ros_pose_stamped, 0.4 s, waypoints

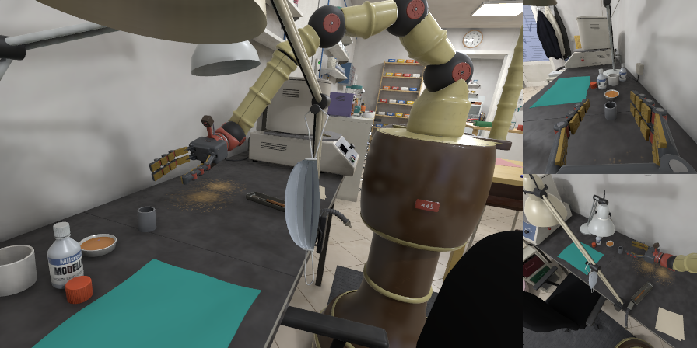R 559 -611 110, 96 -8 -25, -8 -100 0, 84. Camera 1088 -185 313, -90 -34 -28, -37 93 8
pose: {position: {x: 0.5589, y: -0.6114, z: 0.1105}, orientation: {x: 0.791, y: -0.031, z: 0.610, w: 0.026}}
gripper: {position: 0.0843}

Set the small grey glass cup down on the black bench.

pose: {position: {x: 0.5569, y: -0.6123, z: 0.1205}, orientation: {x: 0.789, y: -0.027, z: 0.613, w: 0.026}}
